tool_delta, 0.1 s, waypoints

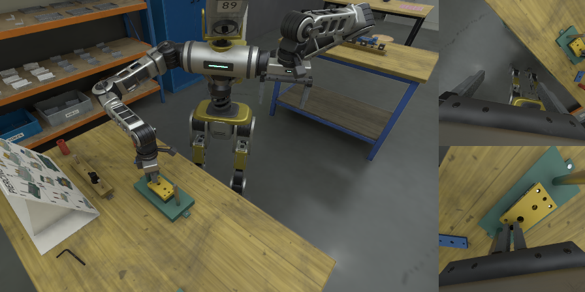R -233 703 597, 0 100 0, 31 0 -95, 8. L 190 387 629, 0 100 0, -98 0 19, 110. Base. Camera 776, 1 67 74, 100 -1 0

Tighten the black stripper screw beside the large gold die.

R499501499500499576492 L501500500 B500500500
